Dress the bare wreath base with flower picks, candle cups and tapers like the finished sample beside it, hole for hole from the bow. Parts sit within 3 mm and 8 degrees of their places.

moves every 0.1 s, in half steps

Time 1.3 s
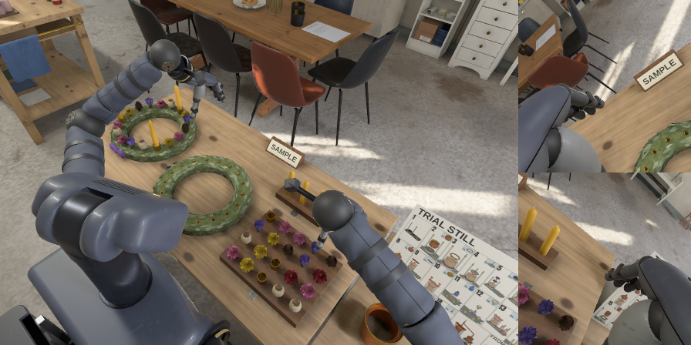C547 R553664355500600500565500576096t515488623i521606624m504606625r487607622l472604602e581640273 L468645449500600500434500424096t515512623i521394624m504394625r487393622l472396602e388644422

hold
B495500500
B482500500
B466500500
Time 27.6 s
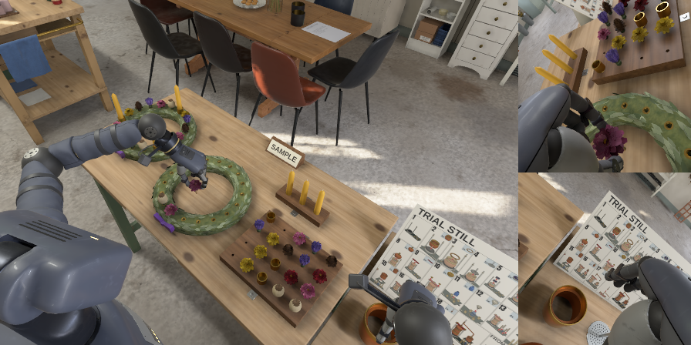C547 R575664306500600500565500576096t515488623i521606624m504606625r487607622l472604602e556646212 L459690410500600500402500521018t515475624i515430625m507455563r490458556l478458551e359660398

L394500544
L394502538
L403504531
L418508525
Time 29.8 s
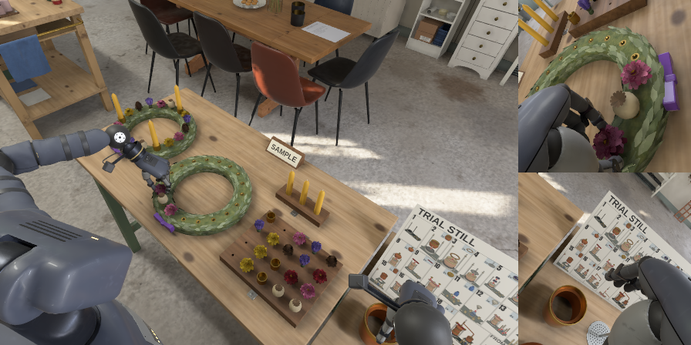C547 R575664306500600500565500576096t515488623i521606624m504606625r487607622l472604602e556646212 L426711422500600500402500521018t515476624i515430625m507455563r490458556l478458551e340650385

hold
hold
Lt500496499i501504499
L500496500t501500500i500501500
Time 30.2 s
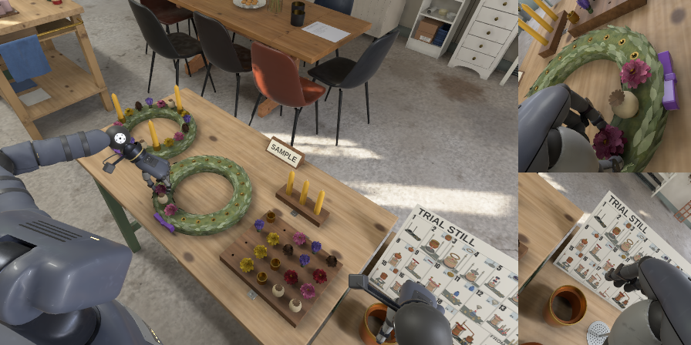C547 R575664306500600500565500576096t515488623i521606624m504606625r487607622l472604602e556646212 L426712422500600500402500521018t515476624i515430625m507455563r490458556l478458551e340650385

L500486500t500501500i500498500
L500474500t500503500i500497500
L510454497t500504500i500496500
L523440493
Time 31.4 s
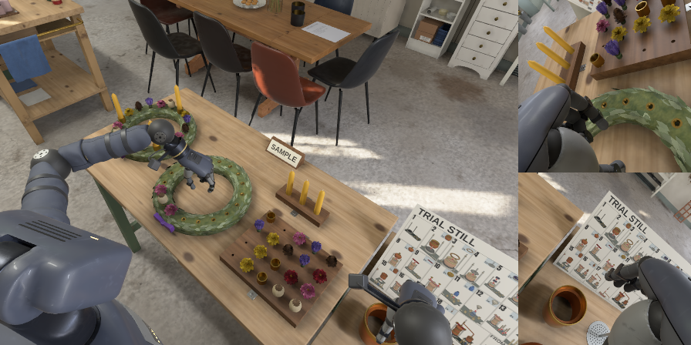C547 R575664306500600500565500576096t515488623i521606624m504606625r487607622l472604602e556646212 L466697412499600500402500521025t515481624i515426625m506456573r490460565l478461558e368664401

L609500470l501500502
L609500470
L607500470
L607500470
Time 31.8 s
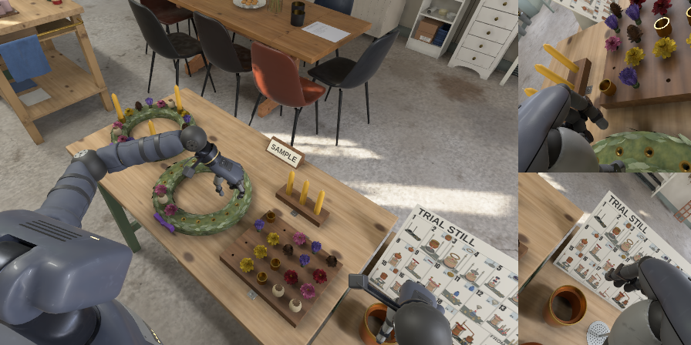C547 R575664306500600500566500576096t515488623i521606624m504606625r487607622l472604602e556646212 L489697406499600500402499521025t515481624i515425625m506457574r490460566l479461560e390669406

L607504470
L606510472e598502495
L598528475e587506488
L584542478e573514484
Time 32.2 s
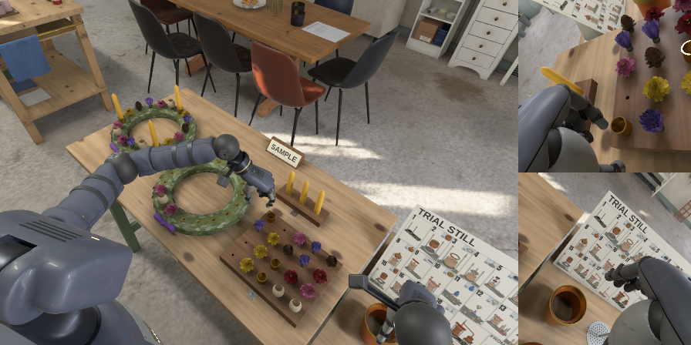C547 R576664306500600500566500576096t515488623i521606624m504606625r487607622l472604602e556646212 L509699400499600500402499521025t515481624i515425625m506457574r490460566l479461560e412670405

L553554484
L523556493t500497500i500503500
L506544499i500502500
L500528500t500492499i500507499m500500497r500499498l500500498
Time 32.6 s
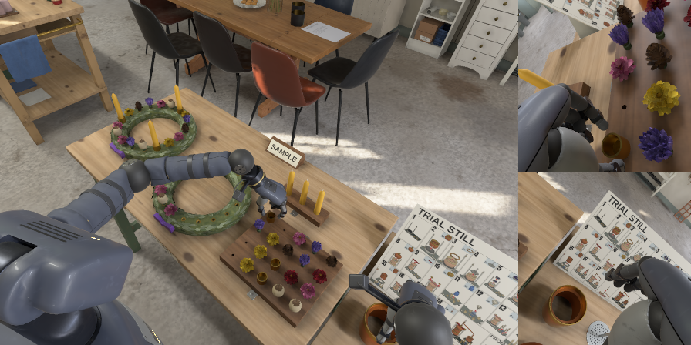C547 R576664306500600500565500576096t515488623i521606624m504606625r487607622l472604602e556646212 L519710398499600500402499521022t515479624i515427625m506457574r490460566l479461560e418674403

L498514500500500498500t499500500i500500501m500500501r500499500l500501500
Lt500496500i500504500m499500500r500500499l500500499
Lt500503501i500498501m500500502r500500501l500500501
Lt500501500i499500500
Lt500497500i500504500r500500501
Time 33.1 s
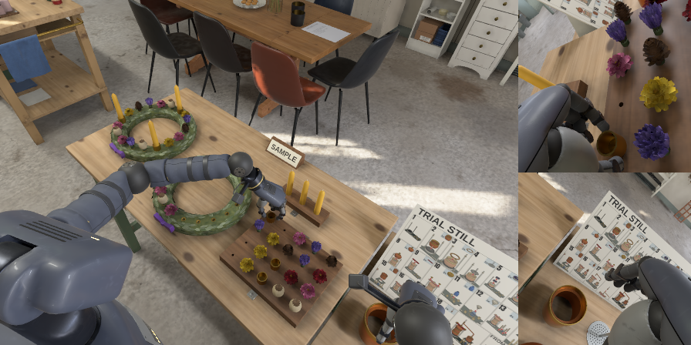C547 R575664306500600500565500576096t515488623i521606624m504606625r487607622l472604602e556646212 L519712398500600500402500521019t515477624i515429626m506457574r490460565l479461559e418675402

Lt500495500i500506500
Li500506500
Lt500501500i500501500
Lt500496499i501505499m500500499r500500499
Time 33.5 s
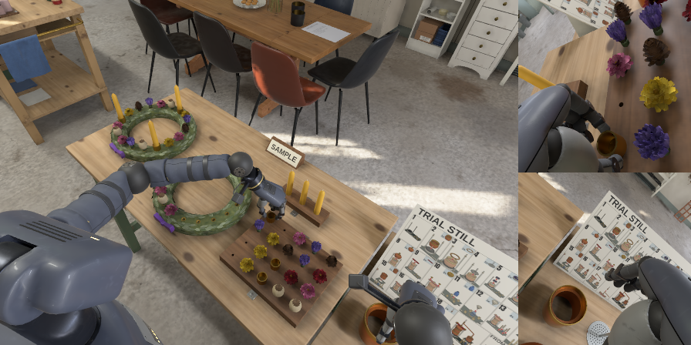C547 R575664306500600500565500576096t515488623i521606624m504606625r487607622l472604602e556646212 L519712398500600500402500521015t515475624i515433626m507457574r490460566l478461560e418675402

Lt500491498i501509497m500500497r500500497l501500497
L500498500
L500488500t501491498i501509498m500500497r500500497
L500476500i501508498m500500497r500500497l501500498
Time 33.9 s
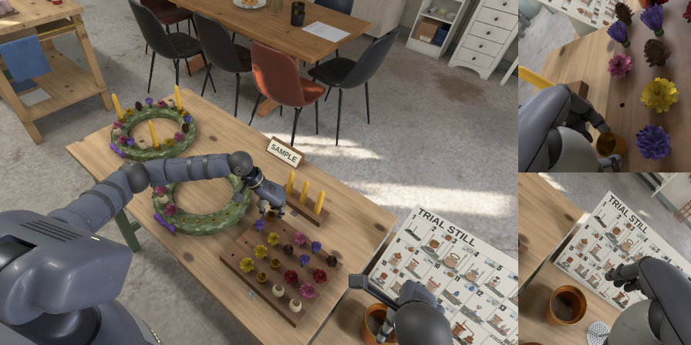C547 R575664306500600500565500576096t515488623i521606624m504606625r487607622l472604602e556646212 L519711398500600500402500521013t515474624i515434625m507457571r490460563l479461557e418675402

L500458500m500500497l501500498
L496440502m500500497r500500497l500500498
L481424506m500500497l500500498
L461418514m500500497r500499497l500500498
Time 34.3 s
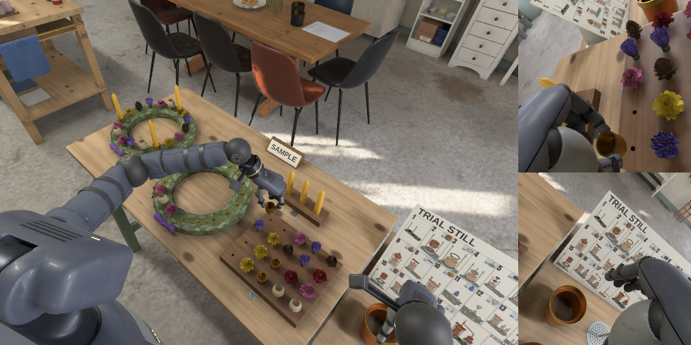C547 R576664306500600500565500576096t515488623i521606624m504606625r487607622l472604602e556646212 L517697399500600500402500521013t515474624i515434625m507457567r490460560l479461554e417670404

L433434528e444468518
L409458536m500500497r500499498l500499498e419478517
L396482542
L394494542
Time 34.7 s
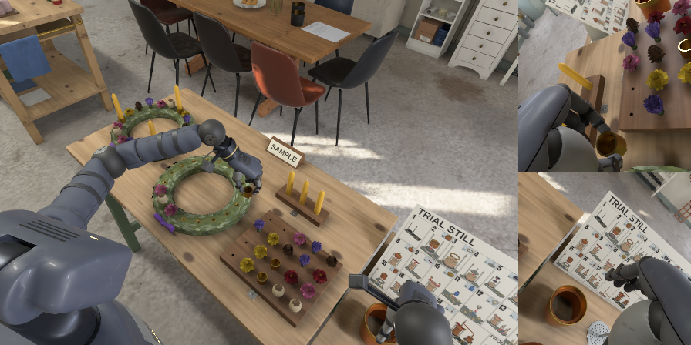C547 R575664306500600500565500576096t515488623i521606624m504606625r487607622l472604602e556646212 L497690406501600500402501521013t515474624i515434625m507457564r490459557l479460552e402666407

L394500542m500499499r500499499l500499499
L396500542
L396500542
L394500542m500499500r499499499l500499500
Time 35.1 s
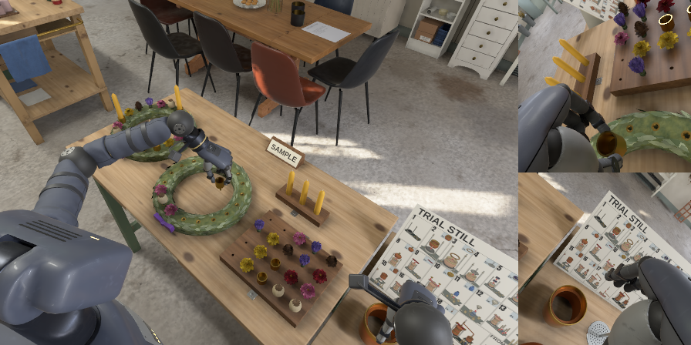C547 R575664306500600500565500576096t515488623i521606624m504606625r487607622l472604602e556646212 L475690415501600500402501521014t515474624i515434625m507456563r490458556l478459551e381665405

L394500542
L396500542e414476473
L396500542
L396498542
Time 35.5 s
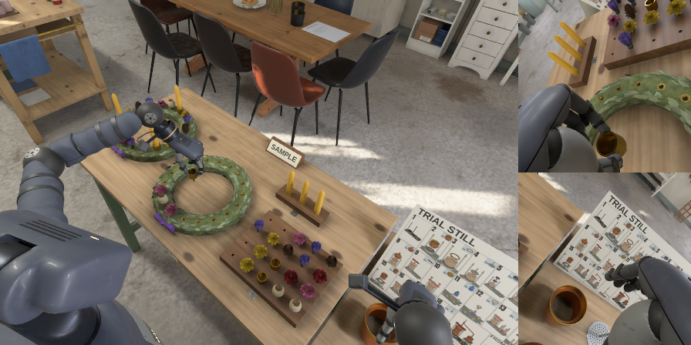C547 R575664306500600500565500576096t515488623i521606624m504606625r487607622l472604602e556646212 L452690424501600500402501521014t515474624i515434625m507455563r490457556l478458551e362661399

L394500542
L398502542
L408504537
L423508531
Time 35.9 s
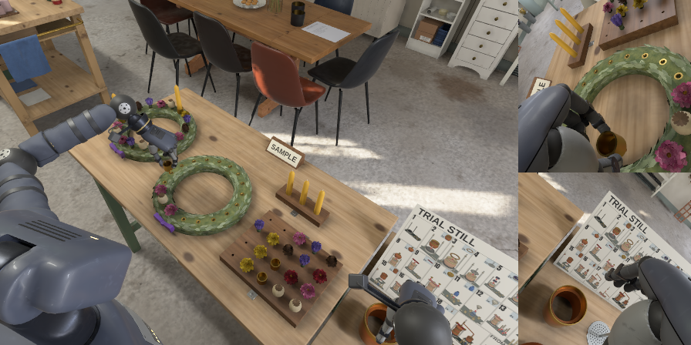C547 R575664306500600500565500576096t515488623i521606624m504606625r487607622l472604602e556646212 L431690432501600500402501521014t515474624i515434625m507455563r490457556l478458551e349655392

L448510522
L471510511
L489508505
hold
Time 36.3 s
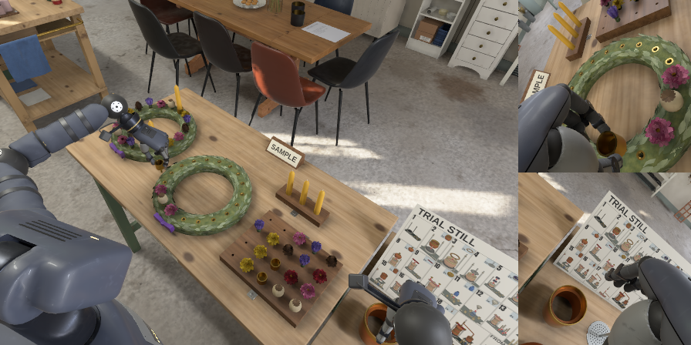C547 R575664306500600500565500576096t515488623i521606624m504606625r487607622l472604602e556646212 L426692434500600500402501521014t515474624i515434625m507455563r490457556l478458551e346653390

L500500500
hold
L500500498
L500510498
L500522500
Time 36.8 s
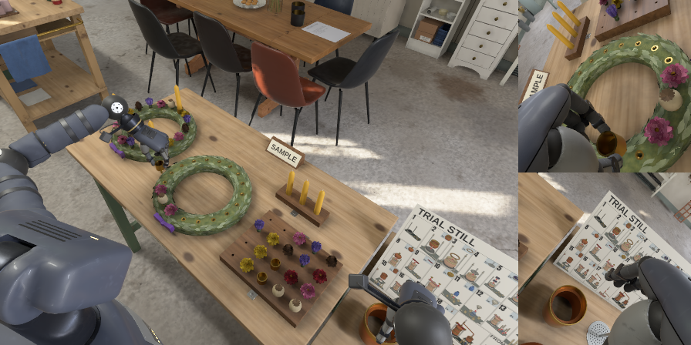C547 R575664306500600500565500576096t515488623i521606624m504606625r487607622l472604602e556646212 L426694434500600500402500521014t515474624i515434625m507455563r490457556l478458551e346653389

L502542500
L502554500
L500552498
L500540500
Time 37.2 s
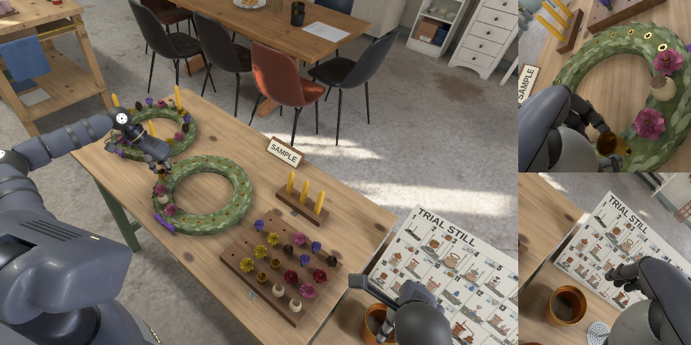C547 R575664306500600500565500576096t515488623i521606624m504606625r487607622l472604602e556646212 L426704434500600499402500521014t515474624i515434625m507455563r490457556l478458551e346655389

L500532500
L500530500
L500526498
L500520500
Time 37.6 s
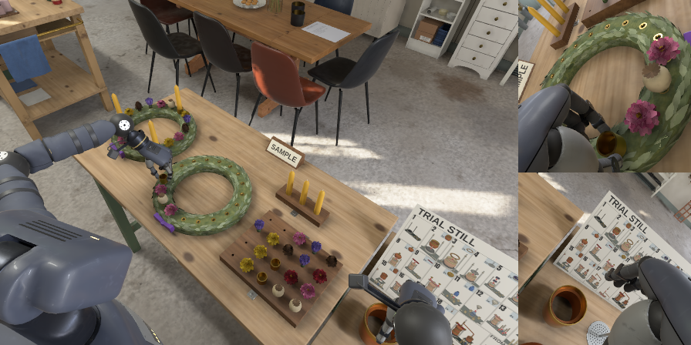C547 R575664306500600500565500576096t515488623i521606624m504606625r487607622l472604602e556646212 L426710434500600500402500521014t515474624i515434625m507455563r490457556l478458551e346656389

L500510500
L500502500
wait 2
Lt500493499i501506499
L500496500t500498500i500502500
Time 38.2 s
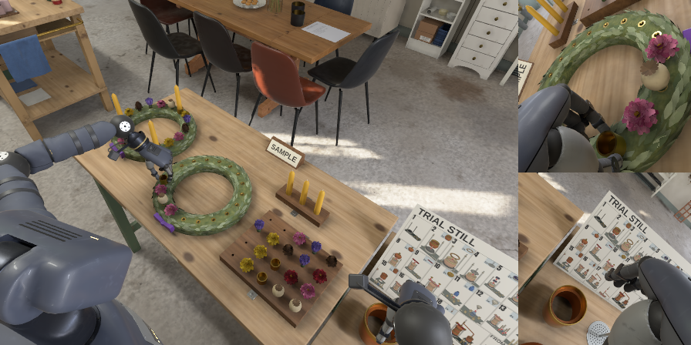C547 R575664306500600500565500576096t515488623i521606624m504606625r487607622l472604602e556646212 L426711434500600500402500521014t515473624i515434625m507455563r490457556l478458551e346656389

L500486500t500501500i500499500
L502474500t500502500i500498500
L513454494t500503500i500497500
L531442486t500504500i500496500
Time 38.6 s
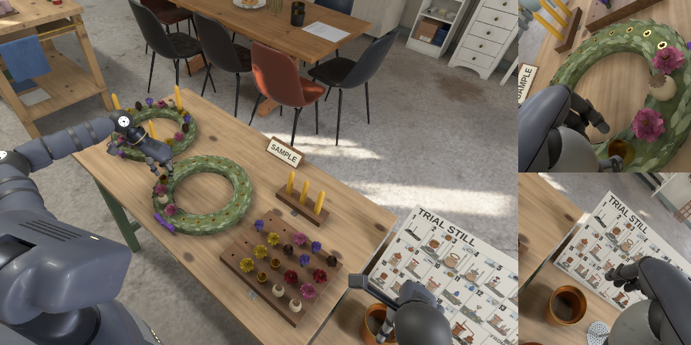C547 R575664306500600500565500576096t515488623i521606624m504606625r487607622l472604602e556646212 L428704433500600500402500521019t515476624i515431626m507455563r490457556l478458551e346655389

L564448475t500507500i500493500m500501505r500500503l501502503
L591464466i500494500m500501506r500501504l500501503e544516531
L604482460m499500506r500502507l501502505e556522536
L606492460m499500506l500501503
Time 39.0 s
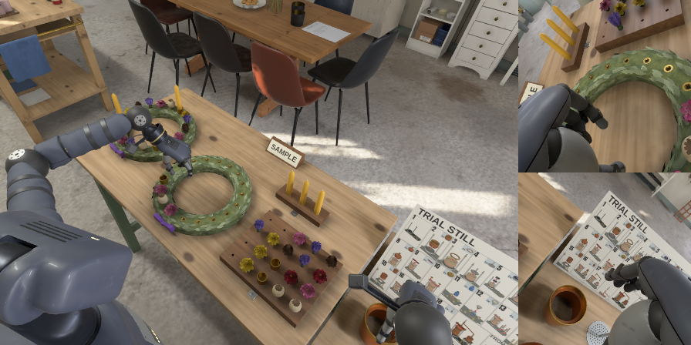C547 R576664306500600500565500576096t515488623i521606624m504606625r487607622l472604602e556646212 L447697426500600500402500521027t515482624i515424626m506456569r490459562l478460555e354659395

L606498454m500501505r500500503
L603500448r500500502l500500502
L600500444m500500502r500500502
L598500441
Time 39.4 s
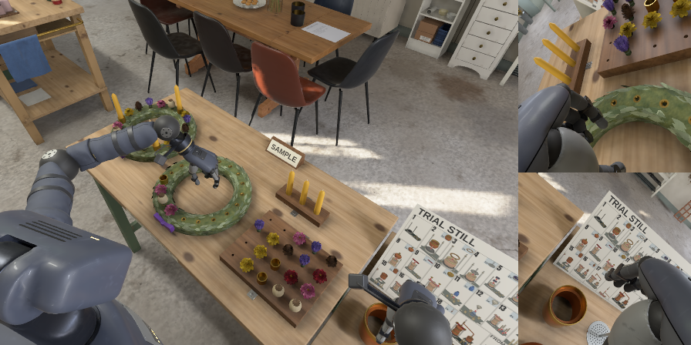C547 R575664306500600500565500576096t515488623i521606624m504606625r487607622l472604602e556646212 L469697415500600500402500521027t515483624i515424626m506457574r490459565l478460558e370665402

L593500433r500500502l501500502
L588500428
L582500422e574510512
L577498417e574504510
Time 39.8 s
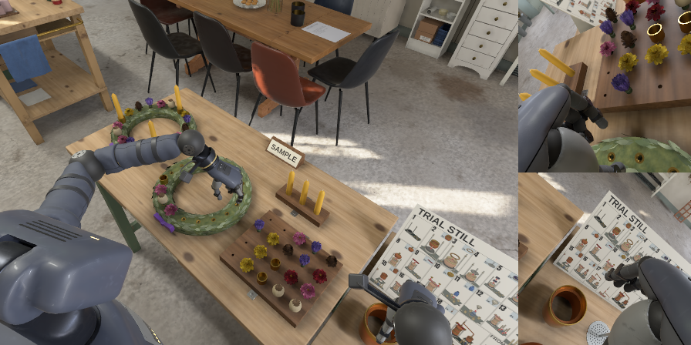C547 R575664306500600500565500576096t515488623i521606624m504606625r487607622l472604602e556646212 L487697400500600500402500521028t515483624i515424626m506456574r490459566l479461559e386668406

L570498410r500501500
L566500406
L562504405
L560510405
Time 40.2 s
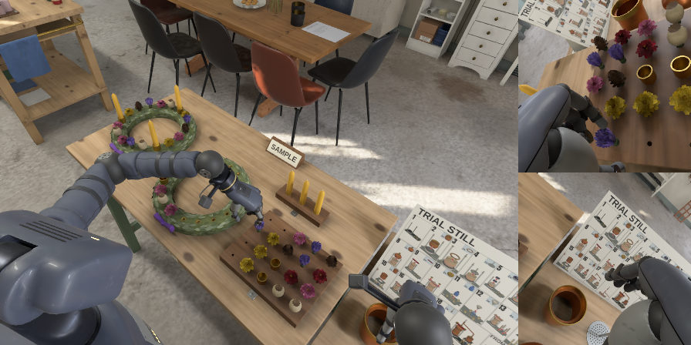C547 R575664306500600500566500576096t515488623i521606624m504606625r487607622l472604602e556646212 L502697380500600500402500521028t515483624i515424626m506456574r490460566l479461560e402670406

L554528411500500500500
L548544424
L529556452
L512556481t500499500i500501500
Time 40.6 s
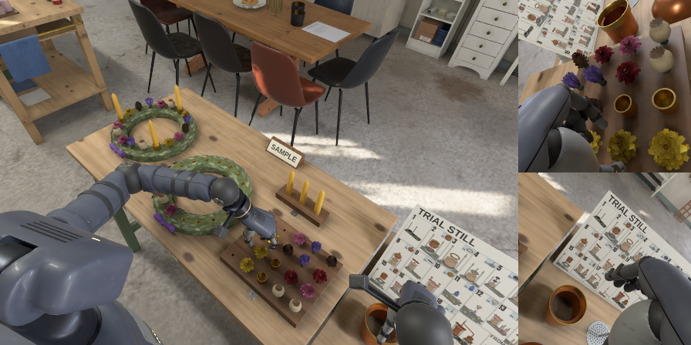C547 R576664305500600500565500576096t515488623i521606624m504606625r487607622l472604602e556646212 L510707367499600500402499521028t515483624i515424626m506456574r490460566l479461560e415676403

L502546496t500495499i500506499m500500499r500500499l500500499
L498530500t500497500i500503500m500500501r500499500l500501500
L498514500t500496500i500504500m500500499r500500499
L500504500t500501500i500499500m500500501r500500501
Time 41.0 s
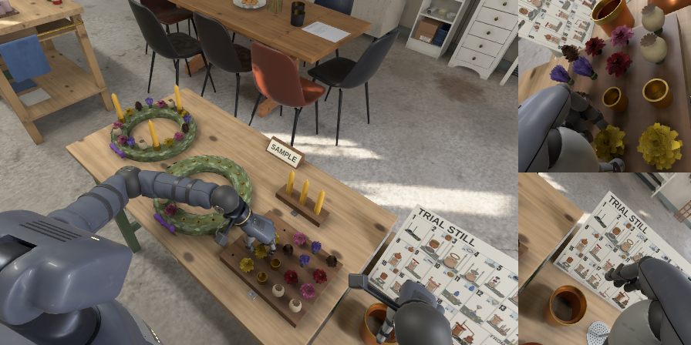C547 R575664306500600500565500576096t515488623i521606624m504606625r487607622l472604602e556646212 L510713366500600500402500521022t515479624i515428625m506457574r490460566l478461559e414680402

Lt500501500
Li500499500
Lt500497500i500504500
Lt500496500
L500500500t500496500i500505500r500500499
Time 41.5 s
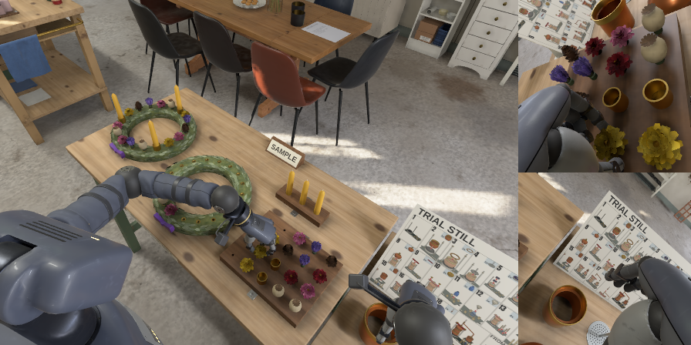C547 R575664306500600500565500576096t515488623i521606624m504606625r487607622l472604602e556646212 L510713366500600500402500521020t515477624i515429625m506457574r490460567l478462560e414680402

Lt500501500i500501500
Lt500497499i500504499m500500499l501499499
Lt501492498i501508498m500500497r500500497l501499498
L500498500l501499497
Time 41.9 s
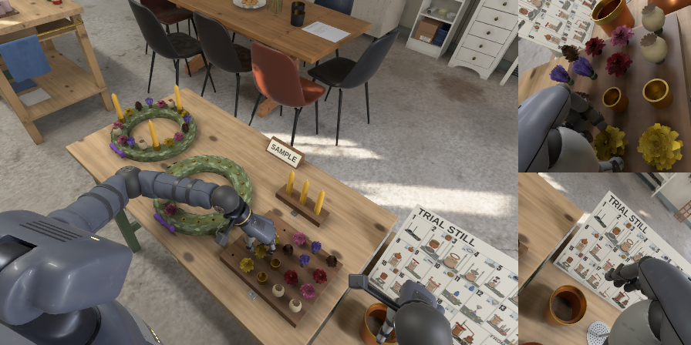C547 R575664306500600500565500576096t515488623i521606624m504606625r487607622l472604602e556646212 L510713367500600500402500521018t515477624i515431625m506456573r490460564l479461558e414680402

L500488500m500500497r500500497
L500474500m500500497r500500497l501500498
L500456500t500493499m500500497r500500497l500500498
L496440502i501507499m500500497r500500497l500500498e507464511
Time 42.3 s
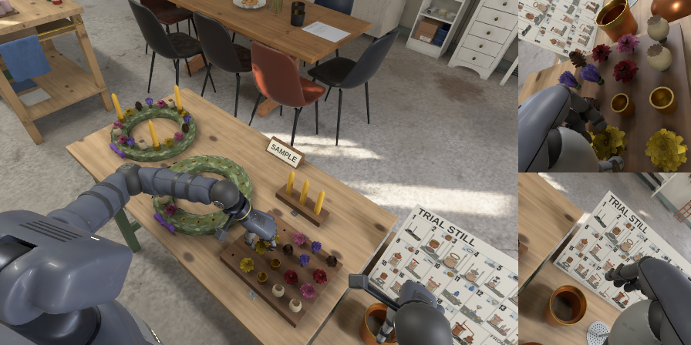C547 R575664306500600500565500576096t515488623i521606624m504606625r487607622l472604602e556646212 L510706367500600500402500521018t515476624i515431625m506456569r490460561l479460555e415677402

L486426518
L470418538m500500497r500499497l500499498
L452436560
L436460580m500500497r500499498l500499498
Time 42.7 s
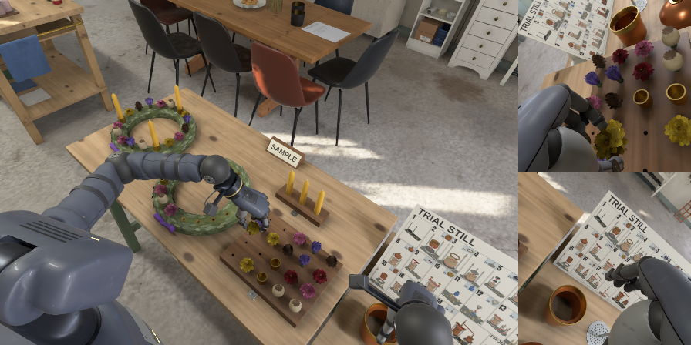C547 R576664305500600500565500576096t515488623i521606624m504606625r487607622l472604602e556646212 L505692374500600500402500521018t515476624i516431625m506456566r490459558l478459553e410669406

L429484588
L428496591m500499498r500499498l500499498
L425500589
L425500587
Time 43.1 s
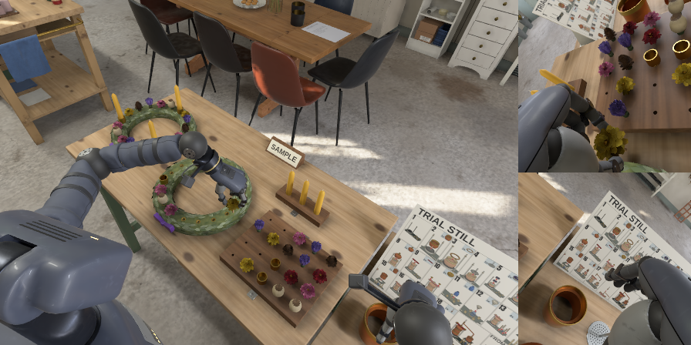C547 R575664306500600500565500576096t515488623i521606624m504606625r487607622l472604602e556646212 L487690395500600500402500521018t515476624i516431625m506455563r490458556l478458551e391667407

L423500585m500499499r499498499
L421500583e426482488
L419500582e430480486
L419500582e434480483
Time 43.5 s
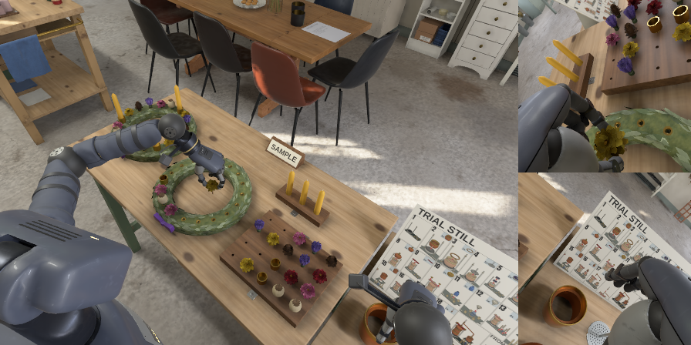C547 R575664306500600500565500576096t515488623i521606624m504606625r487607622l472604602e556646212 L470690412500600500402500521019t515476624i516431625m506455563r490457555l478458551e375664404

L416500580e444488482
L414500576e448486482
L414502574
L412500574
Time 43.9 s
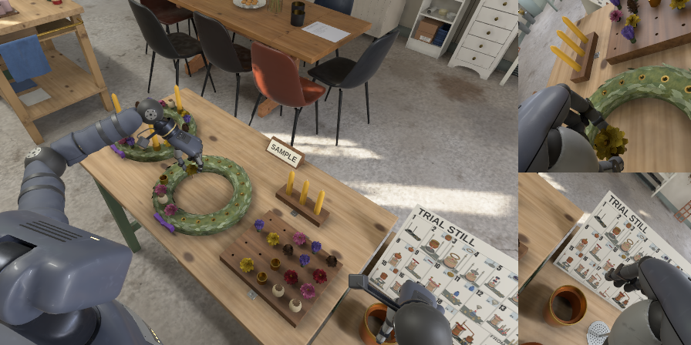C547 R575664306500600500565500576096t515488623i521606624m504606625r487607622l472604602e556646212 L454690427500600500402500521019t515476624i516431625m506455563r490457555l478458551e363661400

L410502573
L411506570
L422514561
L437524549
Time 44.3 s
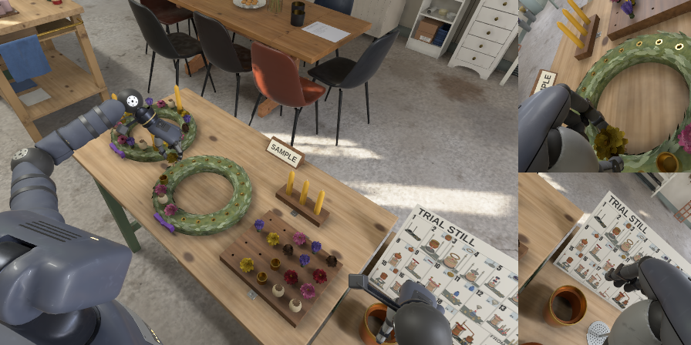C547 R575664306500600500565500576096t515488623i521606624m504606625r487607622l472604602e556646212 L435692441500600500402500521019t515476624i516431625m506455563r490457555l478458551e357659397

L461526533
L482522516
L494514505
hold
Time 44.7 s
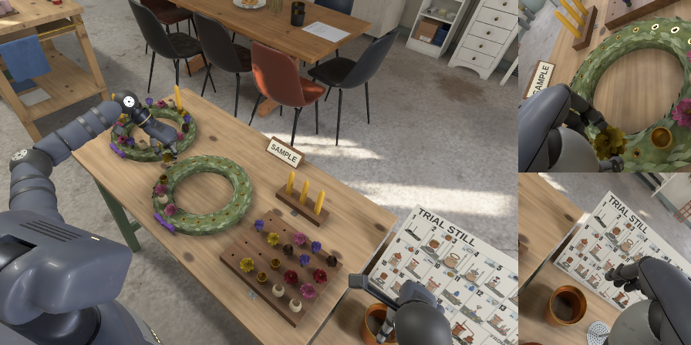C547 R575664306500600500565500576096t515488623i521606624m504606625r487607622l472604602e556646212 L430696446500600500402500521019t515476624i516431625m506455563r490457555l478458551e356660396

L500500498
hold
hold
L500508500
L500518500
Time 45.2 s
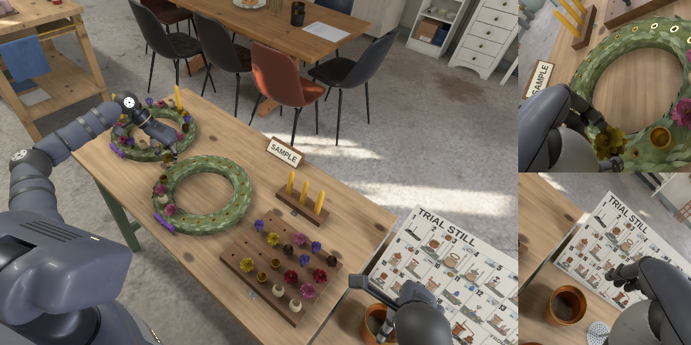C547 R575664306500600500565500576096t515488623i521606624m504606625r487607622l472604602e556646212 L430697446500600500402500521019t515476624i516431625m506455563r490457555l478458551e356660396

L500534500
L500542500
L500540500
L500532500
